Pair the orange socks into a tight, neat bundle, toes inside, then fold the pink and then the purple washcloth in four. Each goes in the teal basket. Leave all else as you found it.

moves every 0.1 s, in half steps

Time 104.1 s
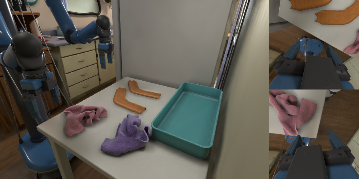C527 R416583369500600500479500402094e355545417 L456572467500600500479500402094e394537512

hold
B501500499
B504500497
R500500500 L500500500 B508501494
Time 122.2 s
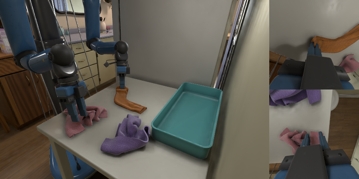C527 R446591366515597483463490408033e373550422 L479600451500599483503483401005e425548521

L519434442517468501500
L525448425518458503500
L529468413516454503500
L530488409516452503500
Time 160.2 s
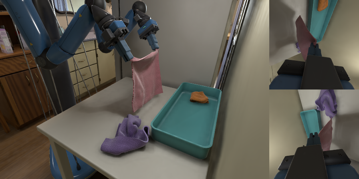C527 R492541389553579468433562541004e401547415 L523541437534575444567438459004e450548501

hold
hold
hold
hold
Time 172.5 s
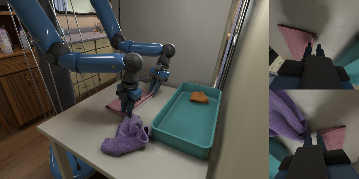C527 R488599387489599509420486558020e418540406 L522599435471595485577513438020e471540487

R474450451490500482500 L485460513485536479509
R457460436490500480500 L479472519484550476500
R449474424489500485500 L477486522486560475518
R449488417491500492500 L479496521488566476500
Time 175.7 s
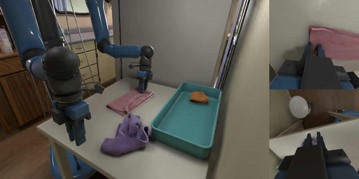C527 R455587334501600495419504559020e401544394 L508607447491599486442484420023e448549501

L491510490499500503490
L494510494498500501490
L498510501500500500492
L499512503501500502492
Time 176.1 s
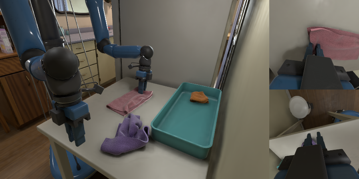C527 R455587334501600495419504559020e401544394 L507607446490598486441483421015e448549501

L499512503501500502492
L499512504502498499494
L499512503502498499495
L496502499503500501495
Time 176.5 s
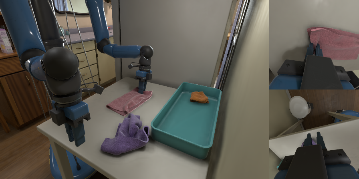C527 R455587334501600495419504559020e401544394 L507606446490598485442482421010e448549501

L492486496504500499500
L487460485505500496500
L479434473507500496500
L471424461506500492500
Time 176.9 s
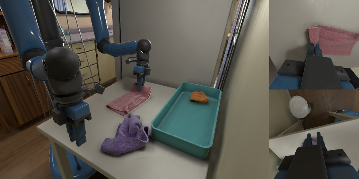C527 R455588334501600495419504559020e401544394 L504596442493599489441487420008e447549500

L464432453505498488500
L457448442506498486500
L449464432507500483500
L447482424512500484500
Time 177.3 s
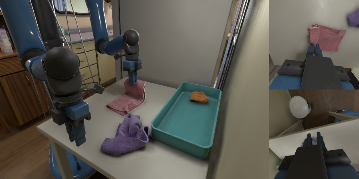C527 R455587334501600495419504559020e401544394 L494586428505600494441498419008e446548496

L447498424515498489500
L451514431517498493500
L459524444515500495500
L468532460514500498500
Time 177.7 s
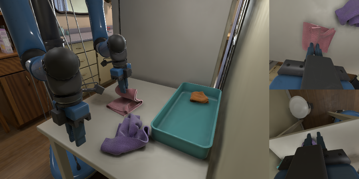C527 R455588334501600495419504559020e401544394 L484589414511599507442512420008e447546484

L476538472510500499500
L483540478508500500500
L485540479508500500500
L486538481508500498500
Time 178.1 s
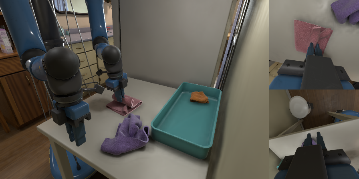C527 R455587334501600495419504559020e401544394 L480598409512598514442518420008e447543477

L486534481506500498500
L489526487504500499500
L495514491502500499500
L497506497
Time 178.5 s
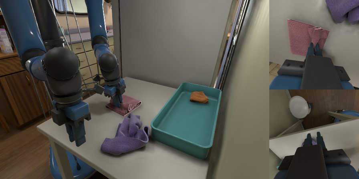C527 R455588334501600495419504559020e401544394 L478603406512598517443521421008e447542473

hold
hold
L501502502500500500516
hold
L500500500
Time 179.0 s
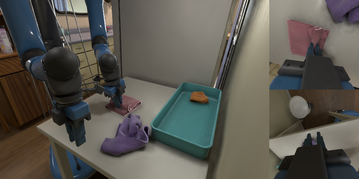C527 R455588334501600495419504559020e401544394 L478603406512598516443520421014e447542473

hold
hold
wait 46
L497500497
L493500490
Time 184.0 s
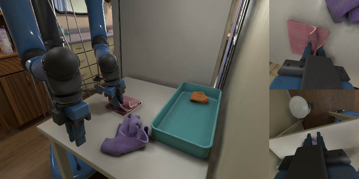C527 R455588334501600495419504559020e401544394 L478603406512598516443521421024e447542473

L486500481
L481496474
L479486473
L483472478
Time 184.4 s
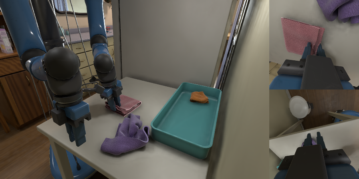C527 R455588334501600495419504559020e401544394 L474602401512598517443521421024e447540469

L498458494491500497500
L513450515484502495514
L528460535477502493500
L538474547470500491526
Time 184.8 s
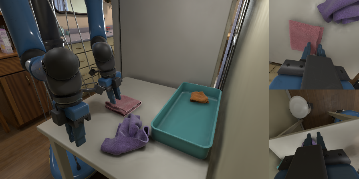C527 R455588334501600495419504559020e401544394 L476593403516599505442514419033e445543477

L545490555463500490500
L548500558459502490500
L548512558458502488500
L543520556463500489500
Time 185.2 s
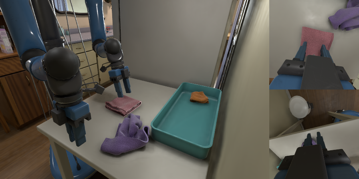C527 R455588334501600495419504559020e401544394 L486593415523594476442494419050e440549501

L532522542476500491500
L518518524488500495500
L509510510495500497500
hold
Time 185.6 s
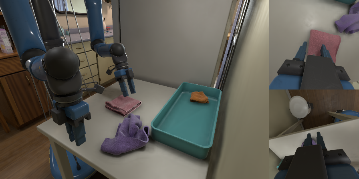C527 R455587334501600495419504559020e401544394 L491596421527590465442486420050e435550511

hold
hold
L498506501
L498516501
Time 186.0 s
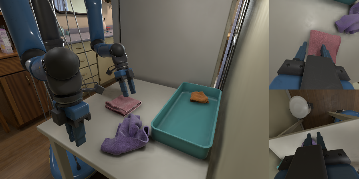C527 R455588334501600495419504559020e401544394 L491597421527590465442486420050e435550511

L497528499500498500500
L496536499
L496532499500498500500
L498524501
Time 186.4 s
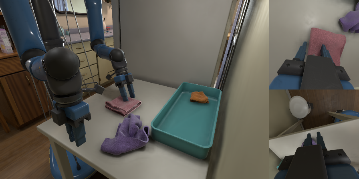C527 R455588334501600495419504559020e401544394 L490604421527590465443486419050e435550511

L500514500
L500508500500500500491
L497508499
L496508495503500501476
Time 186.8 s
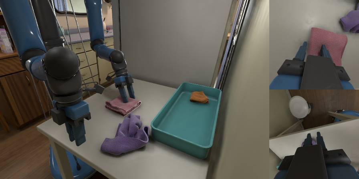C527 R455587334501600495419504559020e401544394 L490605421528589465443486419048e435550511

L493508492
L493510492502500499490
L491512492502500499490
L491512490503500501490
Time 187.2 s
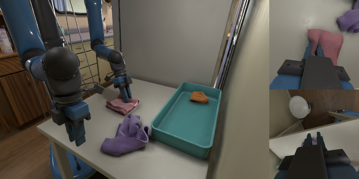C527 R455587334501600495419504559020e401544394 L489604418528589464443486419018e436550510

L494512494503500501491
L494512495503500501492
L497514497503500501493
L497512499503500501494
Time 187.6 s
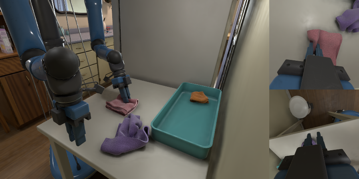C527 R455587334501600495419504559020e401544394 L488604417528589465443486419011e436550509

L497504497504500499494
L493492492508500498495
L488468481511500495500
L485442471512500492500
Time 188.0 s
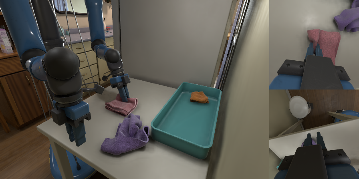C527 R455588334501600495419504559020e401544394 L486601415530590469443491419010e437550507

L488426468512500492500
L494418466510500493500
L506412465507498496500
L518412463503496497500
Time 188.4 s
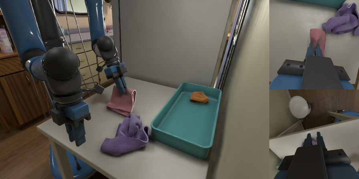C527 R455587334501600495419504559020e401544394 L485583408535590475443499418010e440549496

L530418461
L542430460
L563450459500496500500
L582468462
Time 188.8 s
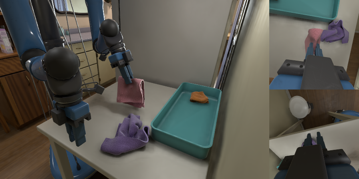C527 R455587334501600495419504559020e401544394 L495568399535590476445500417010e447545482

L592478461499498498500
L595484462
L595486462499498498500
L595486462
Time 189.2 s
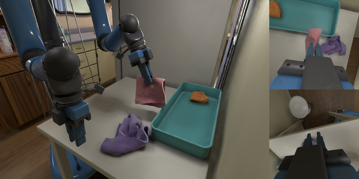C527 R455588334501600495419504559020e401544394 L515565390536590477446500416010e458538470

L595484462499498498500
L597486461
L594496460497498499500
L589508462494498502500
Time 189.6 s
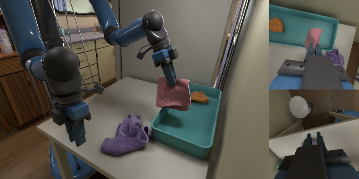C527 R455588334501600495419504559020e401544394 L536563382537590477447499415010e471527459

L578526467489498505500
L568540477485498507500
L554552500483500507500
L543556522485500507500
